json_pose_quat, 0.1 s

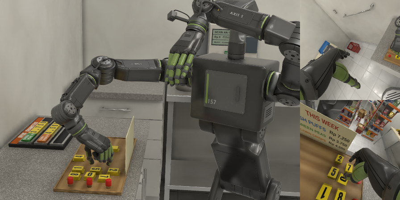R 463 -284 71, -20 -10 -98, -45 89 0, 27, tips 15 18 124, 15 75 125, 7 44 74, -10 40 66, -21 39 60. L 427 -8 403, 0 0 -100, -100 0 0, 96, tips 15 12 123, 21 -106 124, 4 -106 125, -13 -107 122, -28 -104 102. Base. Camera 1494 594 671, -80 -53 -27, -56 83 3
{"right": {"position": [0.463, -0.284, 0.071], "rotation": [0.108, 0.229, -0.967, 0.027], "gripper": 0.027, "thumb": [0.015, 0.018, 0.124], "index": [0.015, 0.075, 0.125], "middle": [0.007, 0.044, 0.074], "ring": [-0.010, 0.040, 0.066], "little": [-0.021, 0.039, 0.060]}, "left": {"position": [0.427, -0.008, 0.403], "rotation": [0.000, 0.707, -0.707, -0.001], "gripper": 0.096, "thumb": [0.015, 0.012, 0.123], "index": [0.021, -0.106, 0.124], "middle": [0.004, -0.106, 0.125], "ring": [-0.013, -0.107, 0.122], "little": [-0.028, -0.104, 0.102]}, "base": [0.000, 0.000, 0.000]}

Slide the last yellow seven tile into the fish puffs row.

{"right": {"position": [0.473, -0.261, 0.055], "rotation": [0.107, 0.280, -0.954, 0.032], "thumb": [0.015, 0.017, 0.124], "index": [0.015, 0.076, 0.125], "ring": [-0.010, 0.040, 0.067]}, "left": {"position": [0.427, -0.008, 0.402]}}
